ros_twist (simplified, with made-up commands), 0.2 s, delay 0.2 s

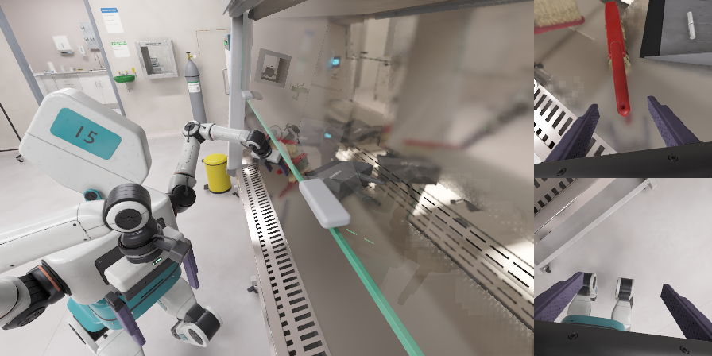R 395 -79 148, 0 0 -100, 0 -100 0, 128. L 231 658 79, 2 59 -81, 100 -3 0, 80. Camera 756 -226 629, -48 72 -49, 84 53 -5

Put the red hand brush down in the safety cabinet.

right_twist: {linear: {x: 0.000, y: 0.000, z: 0.000}, angular: {x: 0.00, y: 0.00, z: 0.00}}
right_gripper: {position: 0.128}
left_twist: {linear: {x: -0.008, y: -0.108, z: 0.021}, angular: {x: 0.00, y: 0.00, z: 0.00}}
left_gripper: {position: 0.080}
